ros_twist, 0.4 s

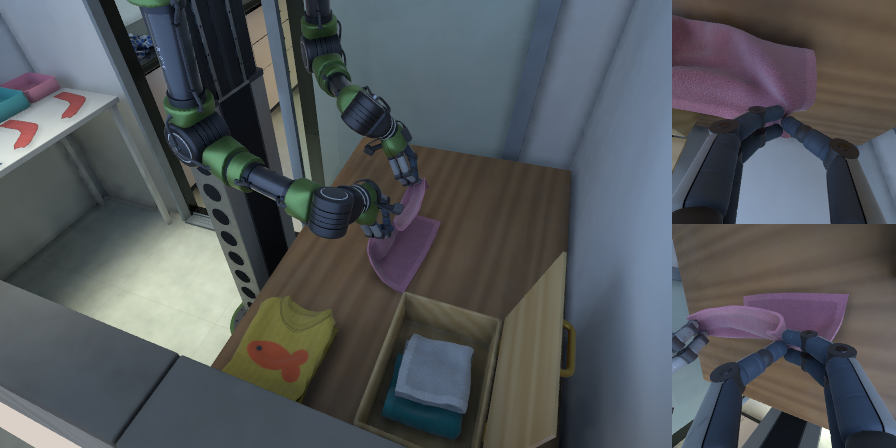R 391 -92 156, 20 46 -87, 12 -89 -45, 0, tips 0 -5 142, 12 7 144, -12 6 144. L 389 91 156, 50 0 -87, -9 99 -5, 0, tips 0 6 142, 12 -9 145, -12 -8 145. Base. Camera 659 -713 813, -39 61 -69, 87 48 -7

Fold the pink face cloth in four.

right_twist: {linear: {x: 0.005, y: -0.025, z: -0.041}, angular: {x: 0.00, y: 0.08, z: 0.00}}
right_gripper: {position: 0.000}
right_thumb: {thumb_x: 0.000, thumb_y: 0.000, thumb_z: 0.000}
right_index: {index_x: 0.000, index_y: 0.000, index_z: 0.000}
right_middle: {middle_x: 0.000, middle_y: 0.000, middle_z: 0.000}
left_twist: {linear: {x: 0.006, y: 0.002, z: -0.041}, angular: {x: 0.01, y: 0.14, z: -0.05}}
left_gripper: {position: 0.000}
left_thumb: {thumb_x: 0.000, thumb_y: 0.000, thumb_z: 0.000}
left_index: {index_x: 0.000, index_y: 0.000, index_z: 0.000}
left_middle: {middle_x: 0.000, middle_y: 0.000, middle_z: 0.000}
cmd_vel: {linear: {x: 0.000, y: 0.000}, angular: {z: 0.000}}
